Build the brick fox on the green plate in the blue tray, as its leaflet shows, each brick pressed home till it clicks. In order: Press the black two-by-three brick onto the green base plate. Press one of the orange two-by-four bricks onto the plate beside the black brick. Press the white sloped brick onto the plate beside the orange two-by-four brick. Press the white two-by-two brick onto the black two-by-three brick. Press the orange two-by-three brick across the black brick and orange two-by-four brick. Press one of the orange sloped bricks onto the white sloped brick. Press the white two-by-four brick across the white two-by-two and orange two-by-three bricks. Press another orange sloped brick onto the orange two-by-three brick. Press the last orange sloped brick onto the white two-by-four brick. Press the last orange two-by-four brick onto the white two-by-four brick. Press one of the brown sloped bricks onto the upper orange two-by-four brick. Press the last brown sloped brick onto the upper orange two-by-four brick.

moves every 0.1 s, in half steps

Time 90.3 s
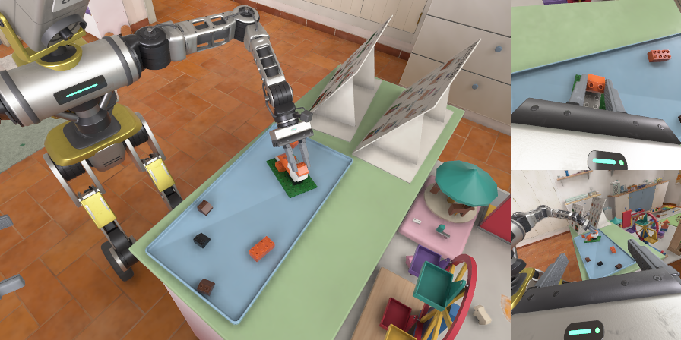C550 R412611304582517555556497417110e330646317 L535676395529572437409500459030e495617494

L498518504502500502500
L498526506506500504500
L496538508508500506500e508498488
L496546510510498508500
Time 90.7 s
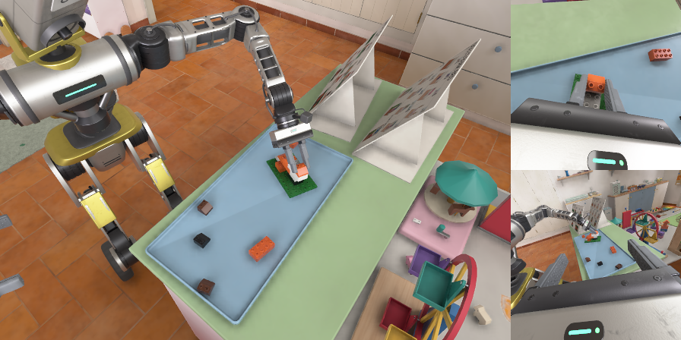C550 R411611304582516555556497417110e330646317 L535677395528572437409500459030e495616494

L496548512
L496546510
L498530506506500504500
L498514502502500502500
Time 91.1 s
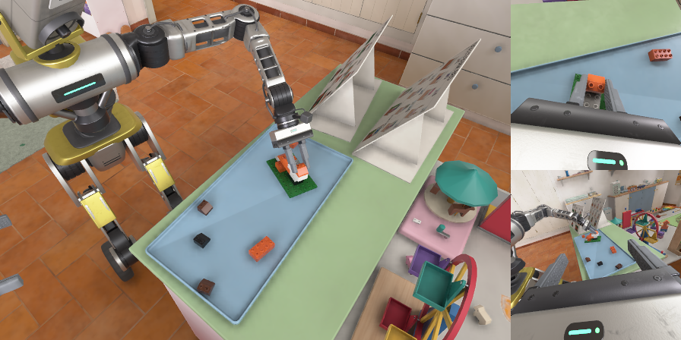C550 R411612304582516555556497417110e330646318 L535677395528572437409500459030e495616494

L498510502
hold
L500508502
hold
L500508502500500500500
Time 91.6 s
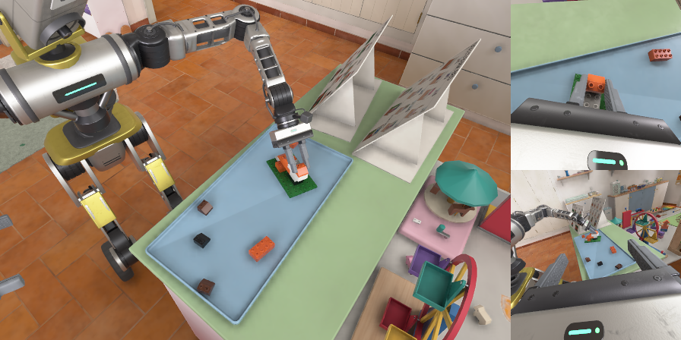C550 R412611304582517555556497417110e330646317 L535677395528572437409500459030e495616494

hold
hold
L500500500500500500500
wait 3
L502500500500500500540
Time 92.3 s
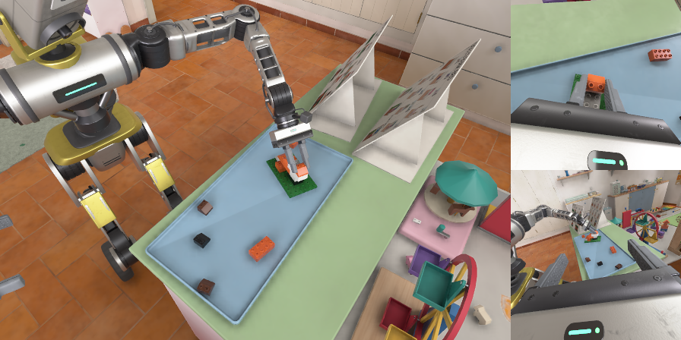C550 R412611304582517555556497417110e330646317 L535677395528572437409500459030e495616494

L502500500500500500540
L500500500500500500540
L500500500500500500520
hold
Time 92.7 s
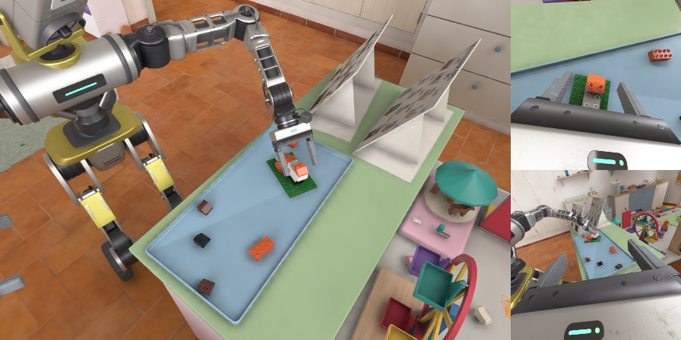C550 R412611304582517555556497417110e330646317 L535677395528572437409500459083e495616494

hold
hold
L496478494
L492450486500498500500
L478450458500492500500
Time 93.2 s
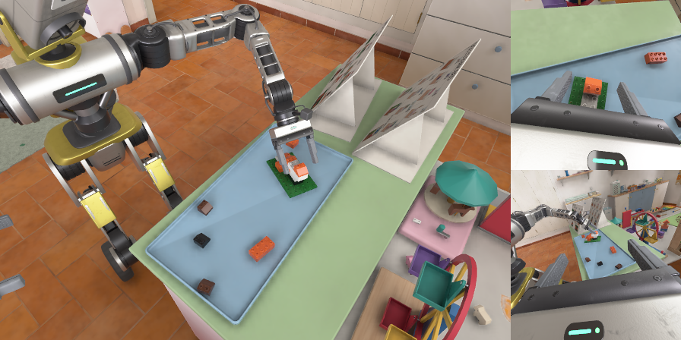C550 R412611304582517555556497417110e330646317 L535672394529572437409500459083e495615494

L463474428500488500500
L455494408500486500500
L453506404500486500500
L451514406500486500500
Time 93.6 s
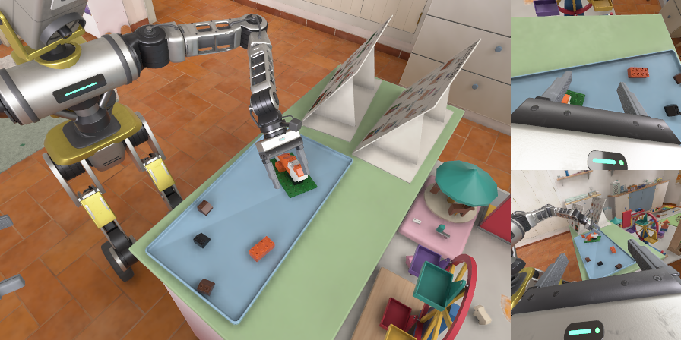C550 R412611304582517555556497417110e330646317 L526669376535572440413500450083e502618480

L451518408498484500500e527520398
L453522408498484500500
L453524408500486500500
L453532412500486502500
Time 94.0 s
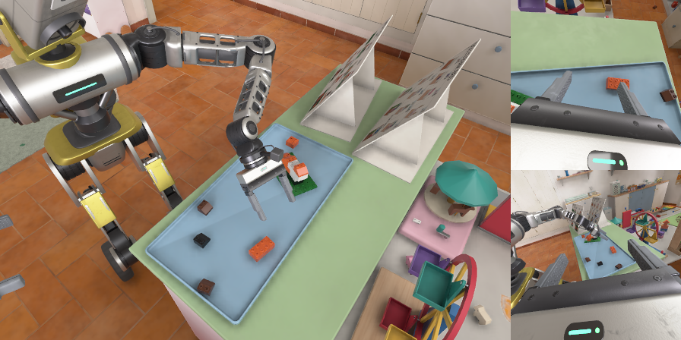C550 R412611304582517555556497417110e330646317 L515673356541572444419500441083e506624457

L455538416500486500500
L463542432500490500500e485528414
L476542454500494500500e486522442
L488534478e490518470
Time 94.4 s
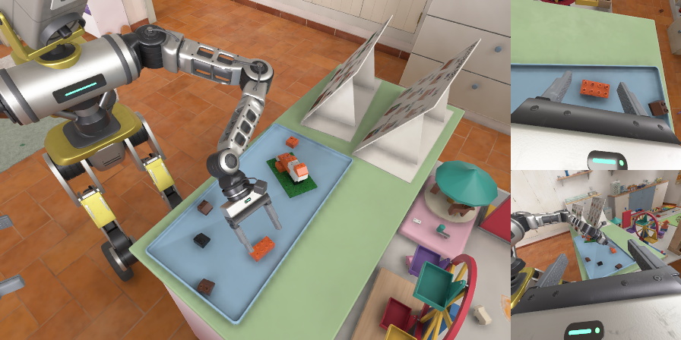C550 R412611304582517555556497417110e330646317 L507682341546572448424500434083e503630438

L496524494e496510492
L500510500
hold
hold
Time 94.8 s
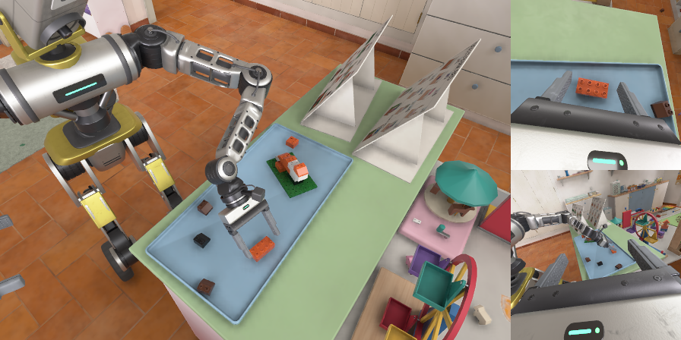C550 R412611304582517555556497417110e330646317 L507685340546572448425500434083e502631437

L500522502
L502540504
L500540502
L500524500
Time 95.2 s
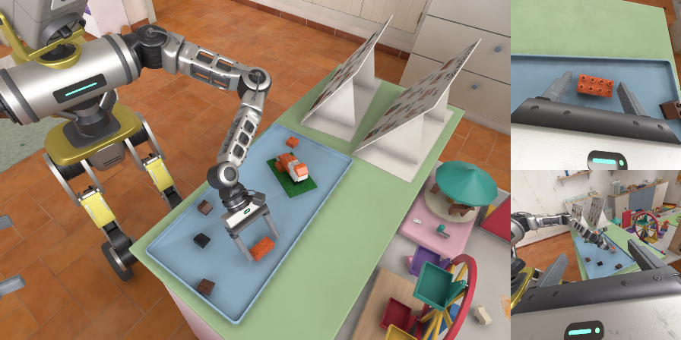C550 R412611304582517555556497417110e330646317 L507691341546572448425500434083e502634437

hold
L500502500
hold
hold
L500500500500500500460
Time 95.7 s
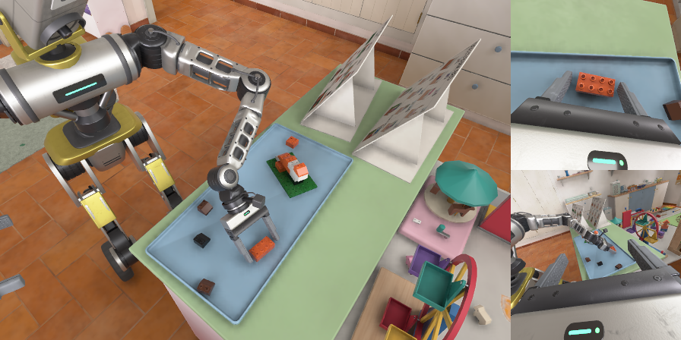C550 R412611304582517555556497417110e330646317 L507693341546572448425500434083e501635437

L500500500500500500460
L500500500500500500460
L500500500500500500490
L500484502500500500490
